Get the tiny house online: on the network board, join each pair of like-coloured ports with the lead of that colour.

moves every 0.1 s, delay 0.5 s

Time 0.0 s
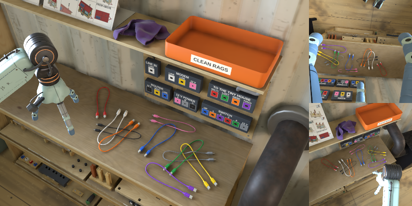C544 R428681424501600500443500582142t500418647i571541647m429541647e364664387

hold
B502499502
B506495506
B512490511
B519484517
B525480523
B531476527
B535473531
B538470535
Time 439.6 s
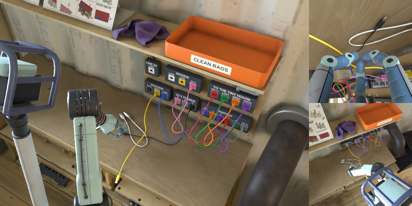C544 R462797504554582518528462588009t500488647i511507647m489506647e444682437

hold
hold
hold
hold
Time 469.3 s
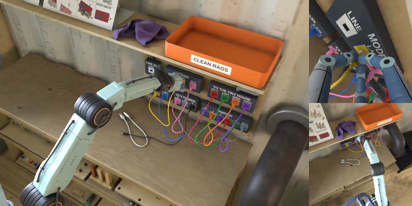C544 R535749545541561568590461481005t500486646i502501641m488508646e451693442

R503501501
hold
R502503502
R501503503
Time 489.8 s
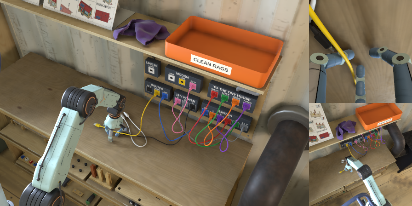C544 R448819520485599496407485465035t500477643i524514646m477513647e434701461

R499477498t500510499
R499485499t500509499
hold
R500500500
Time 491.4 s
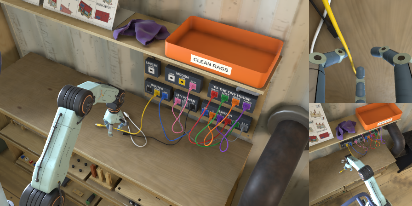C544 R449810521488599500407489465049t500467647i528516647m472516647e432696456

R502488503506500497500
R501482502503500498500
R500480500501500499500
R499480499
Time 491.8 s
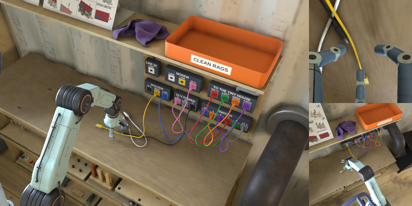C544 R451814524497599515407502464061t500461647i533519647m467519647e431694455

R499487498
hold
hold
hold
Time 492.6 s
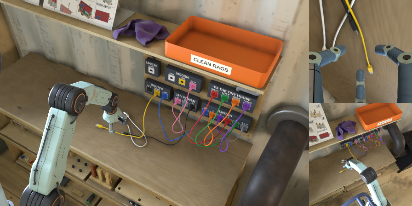C544 R452804525502597524407511465062t500461647i533519647m466519647e428687449

R500492502491520514500t500506500i495497500m505497500
R499493503491520514500i497498500m504498500
R497495503491519514500t500505498i495497498m504498498
R496497503491519513500t500501500i499499500m502499500
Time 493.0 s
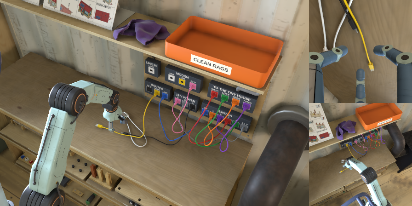C544 R452801526499598521405505471051t500467647i529517647m470517647e428687449

R496499503491520514500
R496501504491520514500
R497502504492519514500
R496503503492519514500
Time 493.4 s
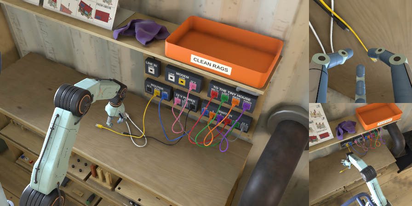C544 R451797526484598511401484500031t500476647i520512647m479512647e432691452

R497504503491520514500
R497504503491520514500
R497505502492519514500
R497505502492519513500
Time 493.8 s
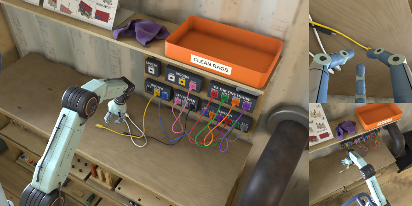C544 R449796527466594505411466532028t500478647i519511647m481511647e437697456

R496506502492520513500
R496506502492520514500
R497506502492519514500
R497507502491519514500
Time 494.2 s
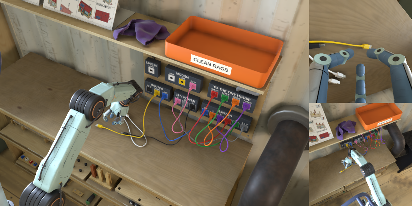C544 R446798529448585506434456561028t500477647i519511647m481511647e442704458

R496508502491520514500
R494510502492519513500
R492514503495513509500
R491516503497507505500
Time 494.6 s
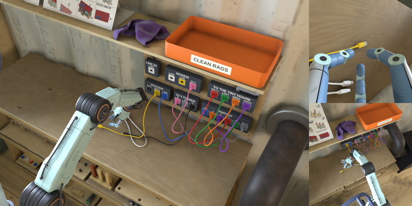C544 R444800530435574514465454582028t500477647i519511647m481511647e447708459

R494511502
hold
hold
hold
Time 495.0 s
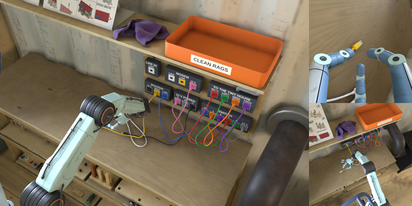C544 R442803531426562525499462593028t500477647i519511647m481511647e450711459

hold
R493509507501500503500t500499500i502501500m498501500
R485518513502499505500
R480521513
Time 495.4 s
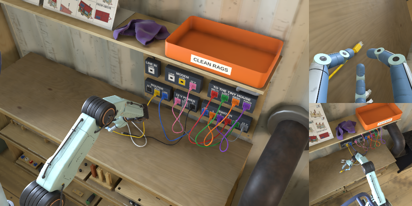C544 R440808532425560528507465593028t500477647i519511647m481511647e450714460

R479519509
R484515504
R493510502
R499505501
R499503500t500499500
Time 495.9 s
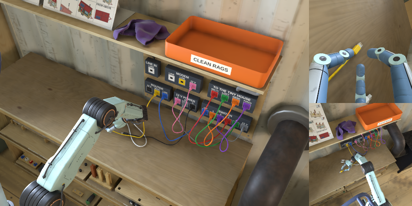C544 R436811535422556528507464593030t500477647i520512647m480512647e450719463

R499503500
Rt500498500m496499501
Rt500505500i494497499m501496501
R498502500t500511500i489494500m507493501
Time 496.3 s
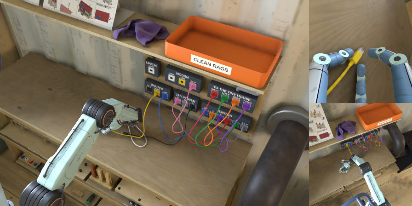C544 R430817538422556528508463593030t500477647i521512647m482513646e448723466

R496502499i489494500m508493501
Rt500501500i497498499m501497500
R499501499t500504497i495497496m504495496
R500502499i496497496m504494496
R500502500t500504498i497498498m503495497
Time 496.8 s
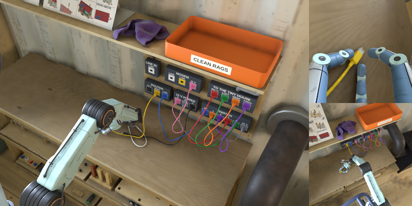C544 R430818538422556529508463593028t500478646i520512647m482513646e448722466

R500502500t500504499i497498499m503494498
R500501500t500505498i497499499m504493497
R500499500t500506498i496498499m505492497
R500497501t500507497i496498498m507491496
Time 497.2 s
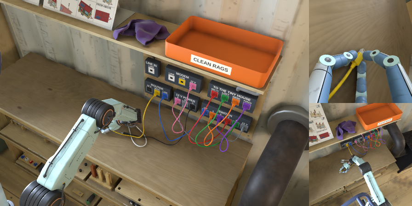C544 R429818537422556528508463593013t500485646i511507646m488510646e448722466

R500496501t500506497i499499499m505492496
R500498500t500503499i503502501m501494498
Ri504502502
hold
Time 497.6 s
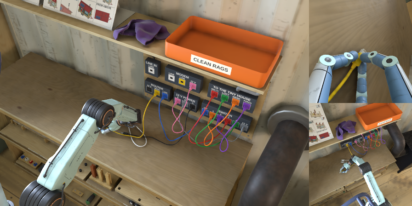C544 R429818537422556528508463593008t500486646i506504643m489510646e448722466

hold
Rm504495498
Rt500505498i499500500
hold
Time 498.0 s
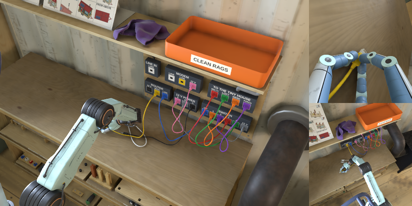C544 R429817537422556528508463593008t500486646i506503643m488510646e448722466

hold
R505493501i499499499m505494497
R511484501
R518474501498504497500
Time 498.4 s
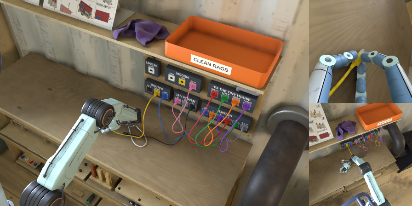C544 R429818537422556528508463593010t500485646i508505644m488509646e448722466

R524467500497508495500
R531461499495514493500
R536460498493518491500
R537461499492521490500t500506497i499499499m506493496
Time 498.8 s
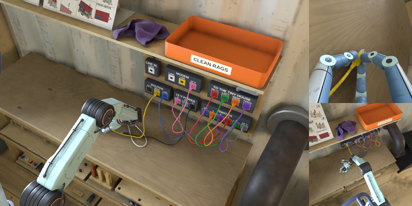C544 R430815538422556528508463593009t500486646i507504643m488509646e448721466

R535466499493522490500t500505498i499500500m505494497
R534469499494523491500t500506497i498499499m506493496
R533470499495524493500t500507496i497498498m508492495
R532472500496524494500t500509496i496498498m509491494
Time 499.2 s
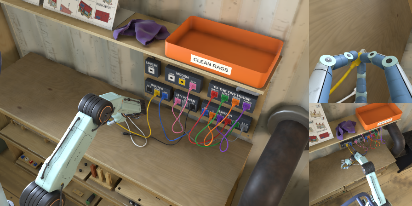C544 R443801538433564537520468593008t500486646i507504643m488509646e448710459

R532472500498524494500t500510495i495497497m511489493
R532473499499525494500t500508496i498499499m509490494
R532474499500525495500t500509496i497498498m510489493
R533473500502526496500t500510495i496498497m512488492
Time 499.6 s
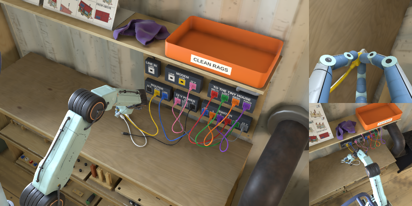C544 R459786537457576549547472584007t500486646i505503642m488509646e444694448

R533474500504525497500t500511494i495497496m513488491
R534473500506524497500i495497497
R536473500507524498500i496498498m512487491
R538471499509524498500
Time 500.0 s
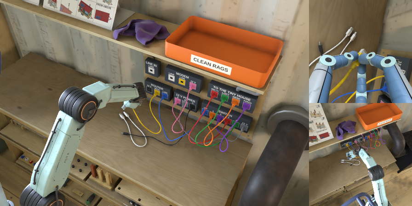C544 R474774537483580558572469562005t500487646i504502641m489510646e439685440

R539471500510523498500
R538471500511521498500
R537473500510517498500
R532477500508512498500
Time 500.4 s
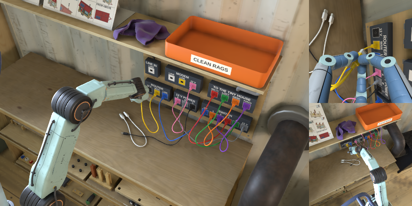C544 R489762537510575565588463530004t500487646i503502640m489510646e436680434

R525482500506508498500t500509496i499499500m510488493
R514490500504505499500t500508496i501500501m508489494
R505497500501502499500t500507496i502501501
Ri501501501m508489494
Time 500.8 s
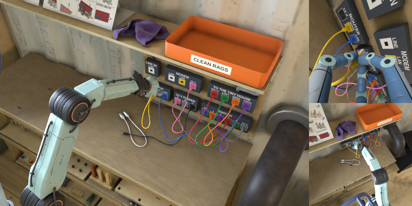C544 R507749537533564569591460494004t500487646i502502641m489509646e435678431

Rt500508496
hold
Ri499499499m507490494 B498498500
B492492500
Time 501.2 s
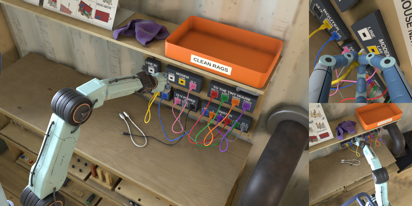C544 R516742537542558570589459481005t500486646i503502641m489509646e437678431

B484484500
B477477499
B474473499
B474473500
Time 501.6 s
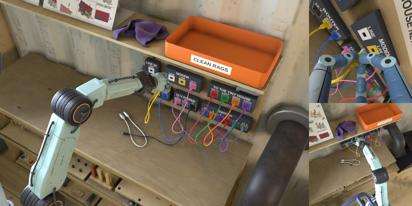C544 R516742537542558570589459481006t500486646i504503642m489509646e437678431

B478478500
B486486500
hold
hold
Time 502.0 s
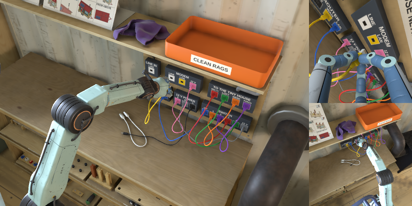C544 R519742527542558569589459481006t500486646i504502641m488509645e439678423

hold
hold
hold
hold
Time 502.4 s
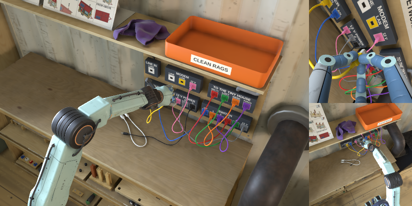C544 R522742514542558570589459481006t500486646i504502641m488509645e442678410

hold
hold
hold
R500500501
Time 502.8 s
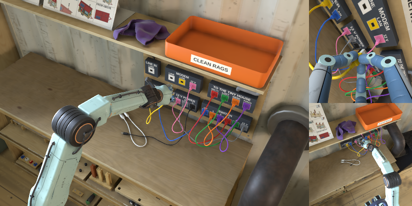C544 R522742516542558570589459481006t500486646i504502641m488509645e442678410

R501504508
R503509516
R507513525500499500500
R510515531
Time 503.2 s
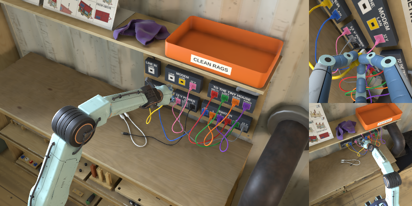C544 R522742516542558569589459481006t500486646i504502641m488509645e442678410

R513512533501499500500i499498499m508490495
R514507531501499500500
R513502525t499510495i498497498m510489493
R510500518t499511495i496497498m511488492
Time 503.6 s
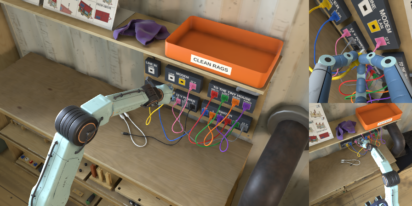C544 R523745521542559569589459481006t500486646i504502641m488509645e444680413

R505500510t499508497i500500501m507490495
Ri501501501
hold
Rt499508496
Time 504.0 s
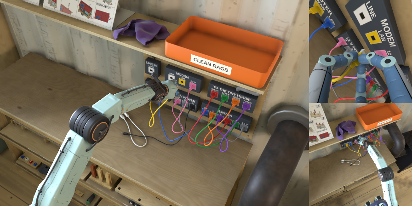C544 R528749534541559570590459482005t500486646i504501641m488509646e450691423

Ri499500499m508490494
Rt500506497i502502501m505493496
Rm505493497
R503499507497499501500t500505497i503502502
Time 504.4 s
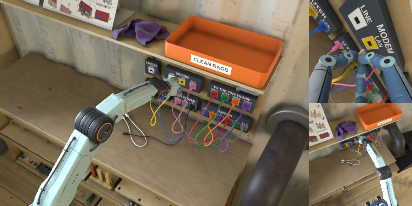C544 R530749538541558570590459482006t500486646i504501641m488509646e453696427

R508497519493500502500m504493497
R510498520492501502500t500505498i502501501
R506500510m504494497
R502500502t500505498
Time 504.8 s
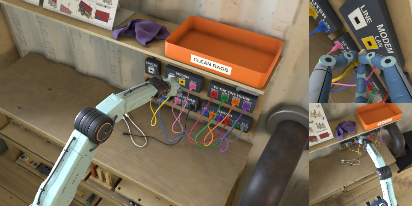C544 R530749538541558571589459482006t500486646i504502642m488509646e453696427

hold
R501501500
R502502502
R502502502
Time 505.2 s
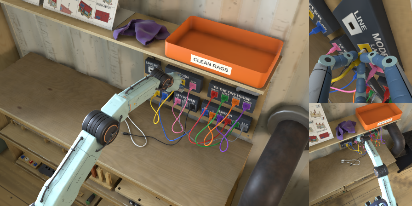C544 R533749544539565565590460485009t500486646i507504643m488509646e456706433

R502501501
hold
R501501501
R502501502
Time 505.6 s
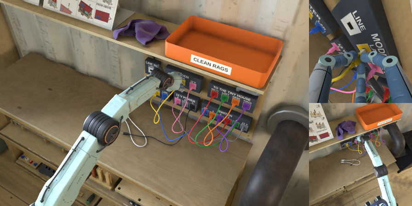C544 R534749544540565565590460485009t500486646i508504643m488509646e457708434

hold
R501500502i499500500m505494497
R501500503t500506497i498499499m506493496
Rt499507497i497498499m507493496
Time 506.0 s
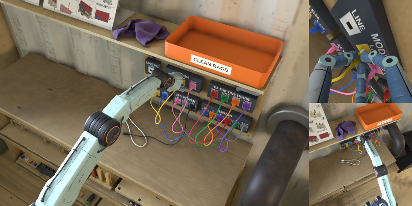C544 R534749545539565565590460485009t500486646i508504643m488509646e458709434

Rt499508496i496498498m508492495
Rt499509496i496498498m509492495
Rt499509496i497498498m510491495
Rt499509496
